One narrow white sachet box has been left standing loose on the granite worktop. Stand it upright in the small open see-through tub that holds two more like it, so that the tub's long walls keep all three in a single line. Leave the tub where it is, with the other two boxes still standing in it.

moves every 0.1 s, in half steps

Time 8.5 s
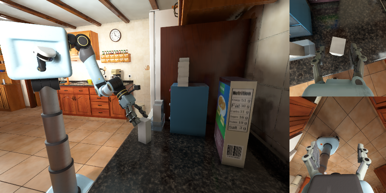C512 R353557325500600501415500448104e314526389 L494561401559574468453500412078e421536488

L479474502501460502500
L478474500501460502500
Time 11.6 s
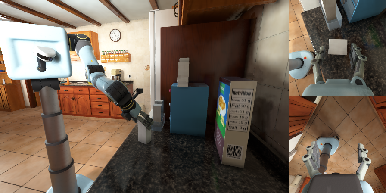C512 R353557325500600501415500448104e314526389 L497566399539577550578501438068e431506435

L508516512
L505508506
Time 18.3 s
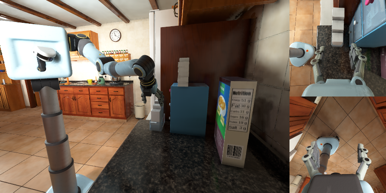C512 R353557325500600501415500448104e314526389 L510543415518578560596500471072e445495440

hold
hold
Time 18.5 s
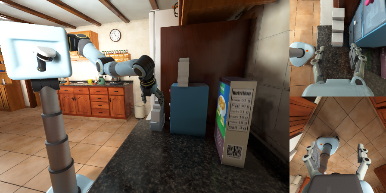C512 R353557325500600501415500448104e314526389 L510543415518578560596500471072e445496440

hold
hold
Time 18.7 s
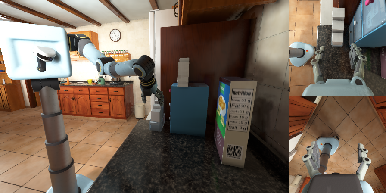C512 R353557325500600501415500448104e314526389 L510543415518578560596500471072e445496440

hold
hold
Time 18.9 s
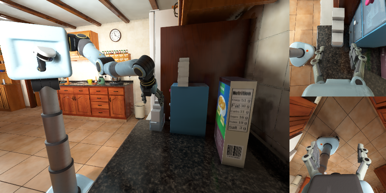C512 R353557325500600501415500448104e314526389 L510543415518578560596500471072e445496440

hold
hold
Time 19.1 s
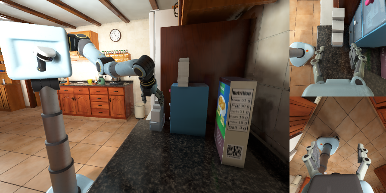C512 R353557325500600501415500448104e314526389 L510543415518578560596500471072e445496440

done
